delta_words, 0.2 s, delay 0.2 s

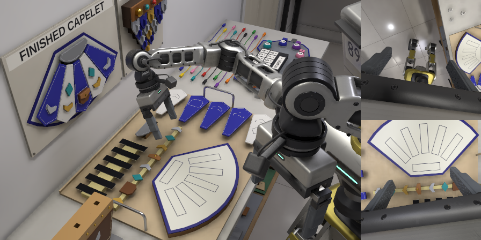R -48 794 959, 34 91 -26, -34 -13 -93, 110. L 153 500 421, 0 100 0, -48 0 88, 110. Base. Camera 1800, 0 63 78, 100 0 0

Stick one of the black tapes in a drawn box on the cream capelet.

R left 34 down 46 near 38 tipaway 1 tipleft 3 L right 0
